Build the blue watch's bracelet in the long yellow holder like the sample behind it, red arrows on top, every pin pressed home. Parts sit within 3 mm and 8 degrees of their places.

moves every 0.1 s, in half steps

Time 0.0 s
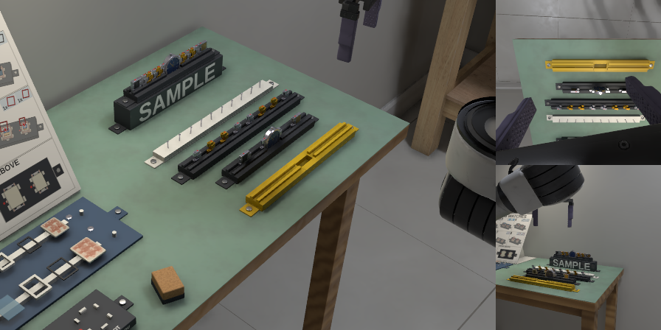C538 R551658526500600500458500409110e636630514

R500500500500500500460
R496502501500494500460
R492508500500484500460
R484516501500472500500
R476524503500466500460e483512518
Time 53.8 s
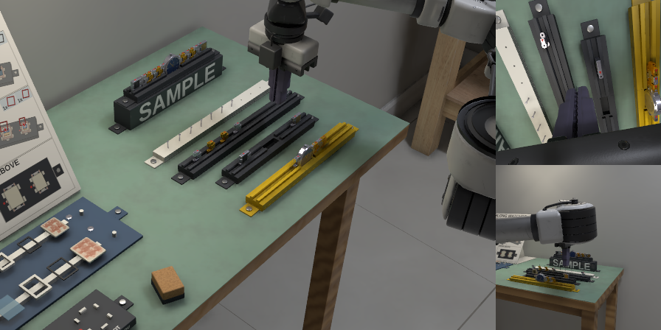C538 R527699543500600502579501438002e614652532

R578502422e584502469
R572502429e575506469
R563500437e565500469
R548504454
R529504472
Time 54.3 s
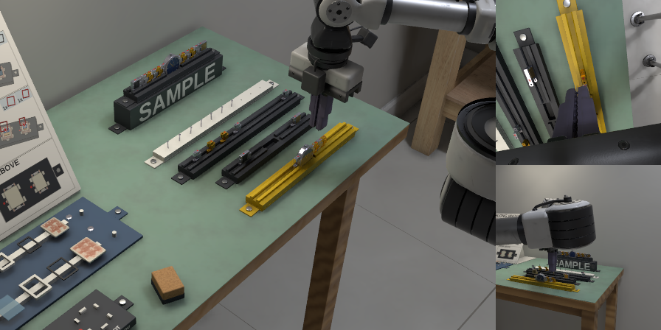C538 R542700528501600501579500438002e632652524

R512506488
R503508495
hold
hold
hold
R500504500
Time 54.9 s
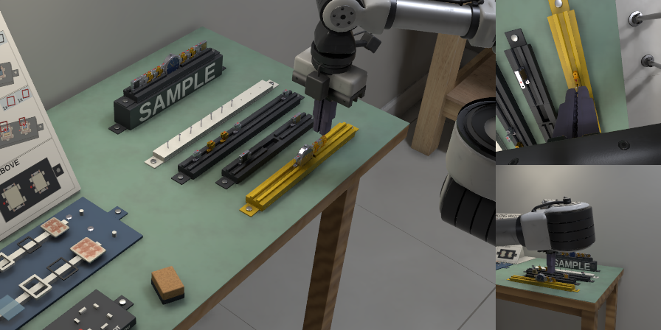C538 R543701527501600501579500438002e633653523

R500508500
R500510500
R500508500
hold
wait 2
R500504500
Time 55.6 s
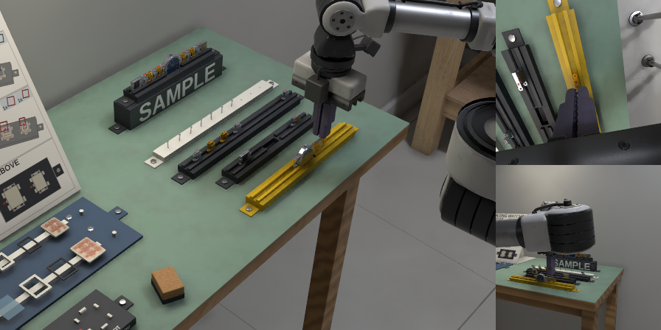C538 R543703527501600501579500438002e633654523

R500510500
R500514500
R500512500
R500510500
hold
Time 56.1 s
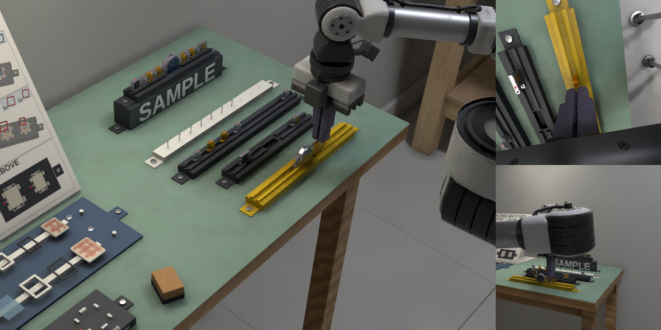C538 R543705527501600501579500438002e633656524

hold
hold
R500500500500500500510
hold
hold
hold
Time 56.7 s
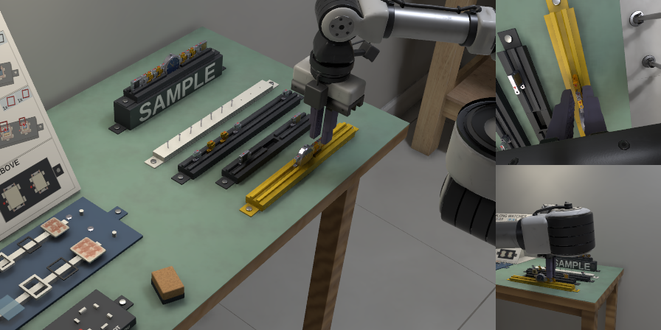C538 R543705527501600501579500438012e633656524

R498494500
R496484503
R493480505
R489488508
R489500508
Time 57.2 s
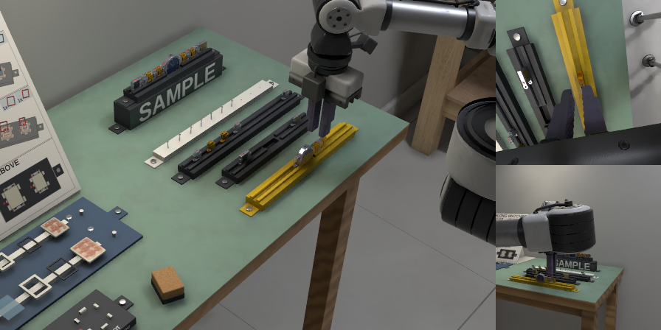C538 R542703528501600501579500438012e632654524

R493508505
R498514502
R500518500
R502520500
R500524500e506504499
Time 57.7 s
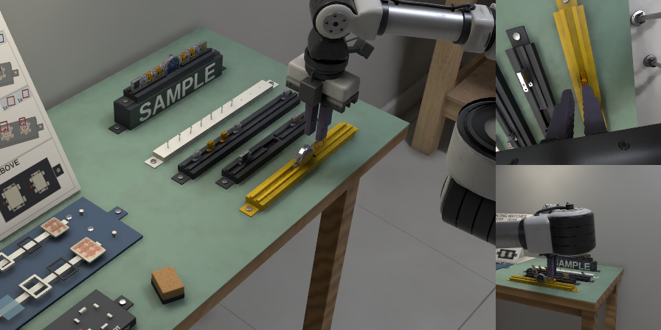C538 R541706529501600501579500438012e631656525

R500520500
R502518500
hold
hold
R502496500
R500480502500500500506
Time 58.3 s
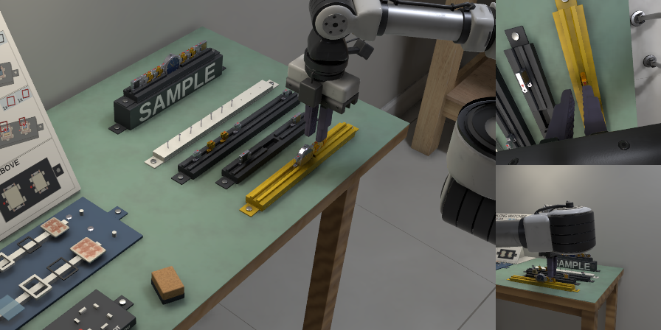C538 R541705529501600501579500438012e631655525

R495474517
R490478533
R481490561
R476498584e467500517
R473500601e463496517
